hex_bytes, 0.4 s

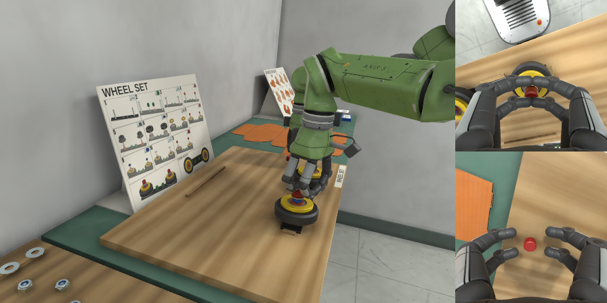R 249 350 992, 0 100 0, -6 0 -100, 42, tips 18 -29 131, 18 29 131, -18 29 131, -18 -29 130. L 178 294 591, -2 100 2, -69 0 -72, 0, tips 18 8 130, 18 -5 130, -18 -6 127, -18 7 127. Base. Camera 387, 1 33 94, 100 -4 0

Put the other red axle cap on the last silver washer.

7E67CD8EE800800800AB28008008008008008008008008008008008007E380677F801809800FFF8008008008008008008008008008008008008047FD7FF
